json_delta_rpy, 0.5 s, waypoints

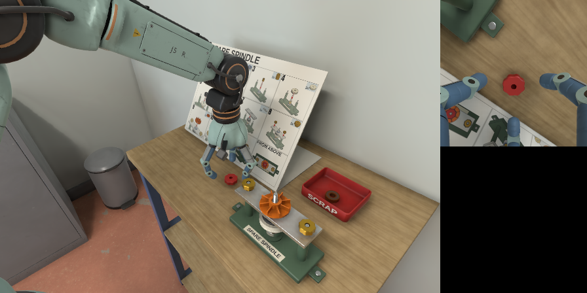R 486 -17 50, -1 0 -100, -20 98 1, 74, tips 0 -45 147, 38 22 146, -39 23 147. Base. Camera 183 -404 486, 47 65 -59, 77 -63 -9

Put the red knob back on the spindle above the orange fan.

{"arm": {"position": {"x": 1.2, "y": 0.6, "z": -31.0}, "rotation": {"roll": 0.0, "pitch": -0.4, "yaw": 2.9}, "thumb": {"thumb_x": 0.0, "thumb_y": -0.7, "thumb_z": 0.0}, "index": {"index_x": 1.1, "index_y": 0.5, "index_z": 0.1}, "middle": {"middle_x": -0.5, "middle_y": 0.4, "middle_z": 0.0}}, "base": {"forward": -0.1, "left": -0.1, "turn_left": 0.0}}
